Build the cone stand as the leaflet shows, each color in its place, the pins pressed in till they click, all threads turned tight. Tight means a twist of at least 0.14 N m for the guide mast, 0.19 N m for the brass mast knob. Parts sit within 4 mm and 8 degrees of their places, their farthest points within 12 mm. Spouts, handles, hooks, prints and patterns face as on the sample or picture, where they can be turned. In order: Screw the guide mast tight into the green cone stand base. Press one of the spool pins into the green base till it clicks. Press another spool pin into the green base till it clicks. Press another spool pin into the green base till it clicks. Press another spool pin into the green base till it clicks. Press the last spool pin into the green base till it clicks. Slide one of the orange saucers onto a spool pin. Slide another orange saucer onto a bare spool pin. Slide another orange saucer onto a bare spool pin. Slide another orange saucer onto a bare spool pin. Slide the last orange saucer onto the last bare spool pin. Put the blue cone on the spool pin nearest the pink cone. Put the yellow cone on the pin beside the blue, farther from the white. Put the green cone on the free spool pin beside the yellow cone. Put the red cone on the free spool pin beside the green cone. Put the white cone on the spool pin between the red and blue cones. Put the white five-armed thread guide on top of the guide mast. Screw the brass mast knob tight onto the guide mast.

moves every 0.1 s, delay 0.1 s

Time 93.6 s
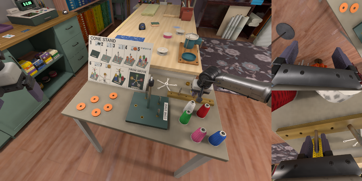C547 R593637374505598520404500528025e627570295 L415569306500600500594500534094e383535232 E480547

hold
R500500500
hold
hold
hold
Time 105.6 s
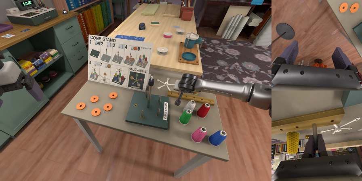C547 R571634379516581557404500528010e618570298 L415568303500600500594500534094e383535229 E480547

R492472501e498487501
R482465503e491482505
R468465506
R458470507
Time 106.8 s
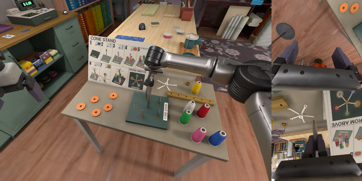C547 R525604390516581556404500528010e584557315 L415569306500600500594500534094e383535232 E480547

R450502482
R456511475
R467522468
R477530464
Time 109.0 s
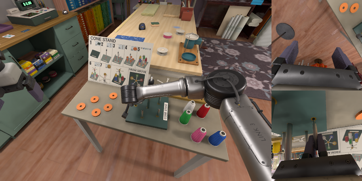C547 R501631361516581557404500528010e569568318 L415569306500600500594500534094e383535232 E480547

R500506500
R500506500
R500507500
R500508500
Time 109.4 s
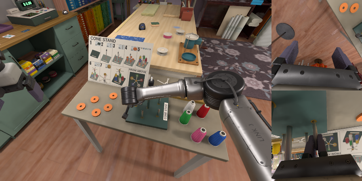C547 R501633361516581557404500528010e569569318 L415569306500600500594500534094e383535232 E480547

R501510500
R500511501
R500513500
R500515500
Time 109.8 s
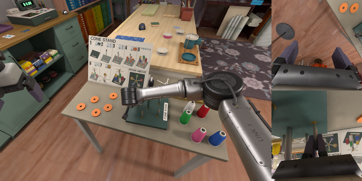C547 R501634361517581556404501528010e569570318 L415569306500600500594500534094e383535232 E480547

R501517500
R501519500500500501500
R501521500
R500522500
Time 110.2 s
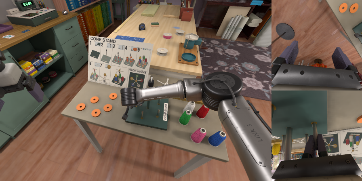C547 R501634361517581556404501528010e568570317 L415569306500600500594500534094e383535232 E480547

R500522500
R500501499
hold
L500500499
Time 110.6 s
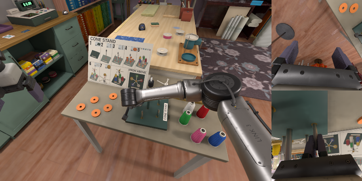C547 R501635361517581557404501528010e568571317 L415569306500600500594500534094e383536232 E480547

hold
hold
hold
R500500501
hold
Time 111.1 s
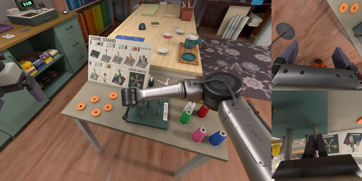C547 R501635361517581557404500528010e569571318 L415569306500600500594500534094e383535232 E480547

R500499501
hold
hold
R500499501500500500515
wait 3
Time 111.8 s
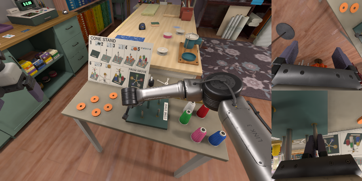C547 R501635361516581556404500528010e569571318 L415569306500600500594500534094e383535233 E480547

R500500500
hold
R500497499
R500488500
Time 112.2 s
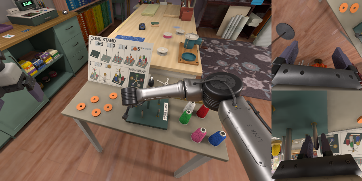C547 R501635361516581556404500528025e569570318 L415569306500600500594500534094e383535232 E480547

R497479500
R493474499
R481479496499500501500
R466494492
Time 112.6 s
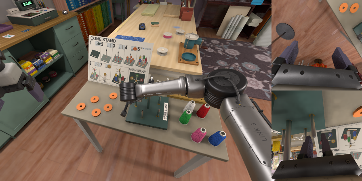C547 R499626361516581556404500528025e569567318 L415569306500600500594500534094e383535232 E480547

R453507492498500500540e456504498
R447514494498500500540
R448517499498500501540
R451522502498500501540
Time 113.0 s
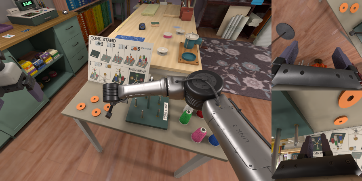C547 R480628358516583554404500528025e553568317 L415569306500600500594500534094e383535232 E480547

R456523504498500501540
R461521503498500501534
R471516503
R480511502
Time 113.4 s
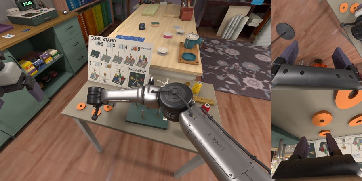C547 R463637360515585551404500528054e533576312 L415569306500600500594500534094e383535232 E480547

R490506502
R496502501
hold
hold
R500500500
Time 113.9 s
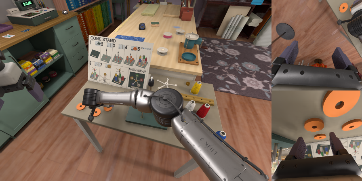C547 R459639360515585551404500528066e526579309 L415569306500600500594500534094e383535232 E480547

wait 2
R501505500
R501511500499500500500
R501516500
R500516500
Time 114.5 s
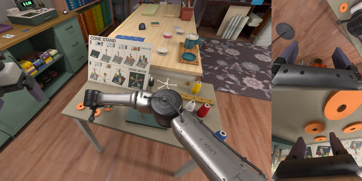C547 R459642360515585551404500528066e526581308 L415569306500600500594500534094e383535232 E480547

R500514500
R501509500
R500504500
hold
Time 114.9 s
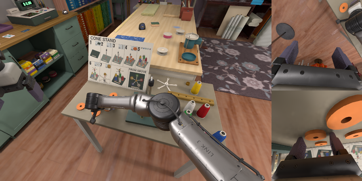C547 R459647360515585551404500528066e525584308 L415569306500600500594500534094e383535232 E480547

hold
R500500500500500500480
hold
hold
hold
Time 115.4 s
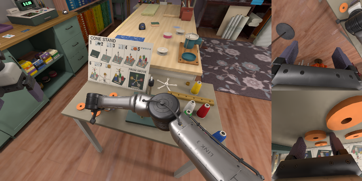C547 R459647360515585551404500528064e525584307 L415569306500600500594500534094e383535232 E480547

hold
hold
R501499500
R501492500500500500494
R504484498500499500500
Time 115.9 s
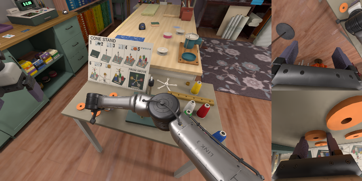C547 R459647360515585551404500528051e525584308 L415569306500600500594500534094e383535232 E480547

R513476493500495500500 L500500500
R525473487500490500500
R536473482500486500500
R540475479500483500500
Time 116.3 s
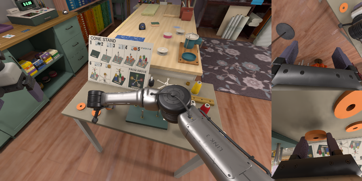C547 R464638357511585552402500521051e535577312 L415569306500600500594500534094e383535232 E480547

R542476478499482500500
R543475480499482500500e561474506
R543474482499482500500
R543474483500482499500
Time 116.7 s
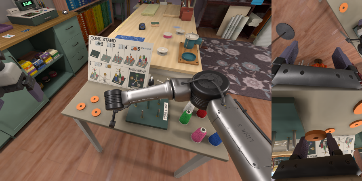C547 R481628349498585553400500496051e561567318 L415569306501600500594500534094e383535232 E480547

R543474485500482499500
R544472487500482500500
R544472490499482500500
R545474493499482500500e562487479
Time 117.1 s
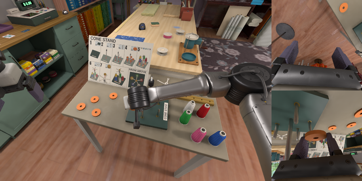C547 R499617342485585551404500471051e585560315 L415569306500600500594500534094e383535232 E480547

R547478500500482500500e560491475
R548484507500482500500
R543495518500482500500
R536507528500483500500
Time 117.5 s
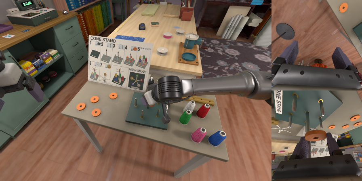C547 R518608342472585545415500447051e610556305 L415569306501600500594500534094e383535232 E480547

R528519535500487500500
R521526536500491500500
R514527532e497509503
R509524527
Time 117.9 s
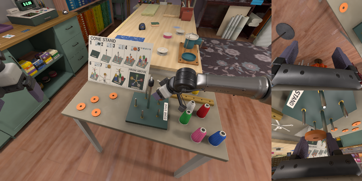C547 R530614355464585538427499432051e619562300 L415569306500600500594500534094e383535232 E480547

R505517519
R503512511
R501505505
R500502502
